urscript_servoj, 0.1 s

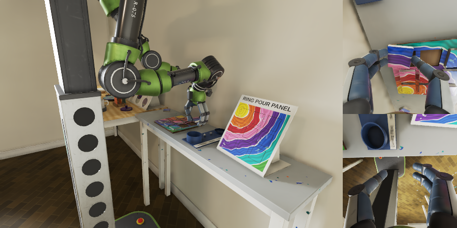R joints 4 -22 122 41 -102 91, 313 -166 154, 0 0 -100, 6 -100 0, 55, tips 0 -37 145, 12 36 147, -12 36 147. L joints -18 26 51 2 -110 5, 538 74 55, 11 -1 -99, -97 23 -11, 47, tips 0 32 145, 12 -33 147, -12 -32 147. Torso joints 827. Base. Camera -198 -737 420, 53 79 -30, 83 -56 0
servoj([0.0673, -0.3922, 2.1277, 0.7123, -1.7726, 1.5823]) # right
rq_move(144) # right
set_thumb([0.000, -0.037, 0.145]) # right
set_index([0.012, 0.036, 0.147]) # right
set_middle([-0.012, 0.036, 0.147]) # right
servoj([-0.3102, 0.4589, 0.8831, 0.0351, -1.9281, 0.0892]) # left
rq_move(159) # left
set_thumb([0.000, 0.032, 0.145]) # left
set_index([0.012, -0.033, 0.147]) # left
set_middle([-0.012, -0.032, 0.147]) # left
set_torso([0.827])
set_base([0.000, 0.000, 0.0000])

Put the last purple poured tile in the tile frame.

rq_move(142) # right
set_thumb([0.000, -0.036, 0.145]) # right
servoj([-0.2518, 0.4794, 0.8142, 0.1211, -1.9347, 0.1922]) # left
rq_move(189) # left
set_thumb([0.000, 0.023, 0.143]) # left
set_index([0.012, -0.025, 0.145]) # left
set_middle([-0.012, -0.025, 0.145]) # left
set_base([0.000, 0.000, -0.0001])
